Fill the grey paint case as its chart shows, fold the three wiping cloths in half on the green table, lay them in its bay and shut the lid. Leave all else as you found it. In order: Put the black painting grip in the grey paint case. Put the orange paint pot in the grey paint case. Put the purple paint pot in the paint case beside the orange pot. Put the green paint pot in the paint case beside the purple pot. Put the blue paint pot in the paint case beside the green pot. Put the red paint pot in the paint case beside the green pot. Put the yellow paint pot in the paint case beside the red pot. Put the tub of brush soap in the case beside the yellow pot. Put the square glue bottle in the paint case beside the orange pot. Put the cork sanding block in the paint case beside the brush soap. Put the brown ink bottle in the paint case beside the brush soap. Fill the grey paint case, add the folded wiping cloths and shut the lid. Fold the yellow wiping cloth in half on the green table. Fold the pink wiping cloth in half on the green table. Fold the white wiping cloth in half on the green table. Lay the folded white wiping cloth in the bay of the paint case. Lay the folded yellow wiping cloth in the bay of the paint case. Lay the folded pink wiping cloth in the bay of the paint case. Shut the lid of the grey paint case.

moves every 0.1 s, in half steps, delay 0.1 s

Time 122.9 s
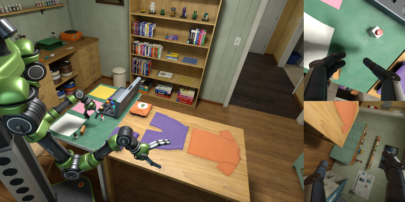C536 R527701398594531515524411539126t500425646i512574647m488574647e411720388 L394757529500600500600500506041t500530645i512472646m488471646e319722466

L549506555502452501500
L547510554502452501500
L542514550501454498500
L536518544501458498500
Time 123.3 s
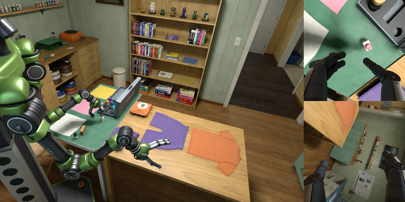C536 R527701398594531515524411539126t500425646i512574647m488574647e411720388 L401758537499600500595501530042t500530645i512472646m488471646e325724473

L527524536501464498500
L519530525500470500500
L512534517500476500500
L506538510502484501500
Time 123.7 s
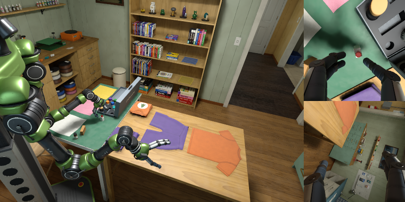C536 R527701398594531515524411539126t500425646i512574647m488574647e411720388 L406762543500600499587501549042t500530645i512472646m488471646e329724478

L503538504
L500536500503496499500
L498532499501498498500
L498526499
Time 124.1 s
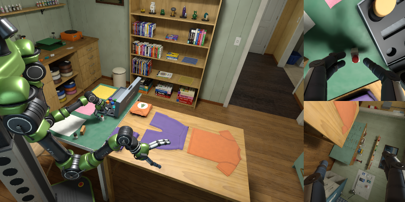C536 R527701398594531515524411539126t500425646i512574647m488574647e411720388 L407768545499600500583501555042t500530645i512472646m488471646e329725478

L497516501
hold
L498502499
L498500499
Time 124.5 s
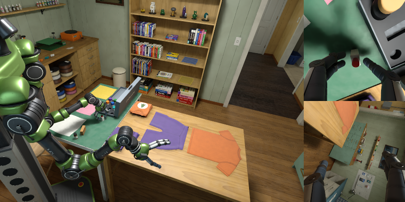C536 R527701398594531515524411539126t500425646i512574647m488574647e411720388 L407771545500600500583500556042t500530645i512472646m488471646e329724477

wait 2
L500500500t500495500i500505500m500504500
L503500499
Lt500495500m500504500
Lt500496500i500504500m500504500
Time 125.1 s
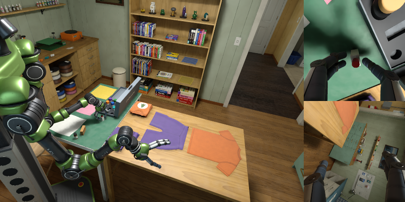C536 R527701398594531515524411539126t500425646i512574647m488574647e411720388 L407771544500600500583500556037t500527645i512474646m488473646e329724477

Lt500496500i500504500m500504500
Lt500496500i500504500m500504500
L498498499t500496500i500504500m500504500
Lt500496500i500504500m500504500
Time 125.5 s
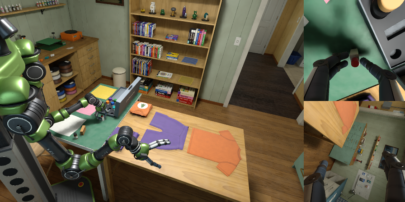C536 R527701398594531515524411539126t500425646i512574647m488574647e411720388 L408771544500600500583500556026t500522645i512479646m488478646e329724478

Lt500496500i500504500m500504500
Lt500495500i500505500m500504500
Lt500501500i500500501m500504500
Lt500501500i500499500m500501500
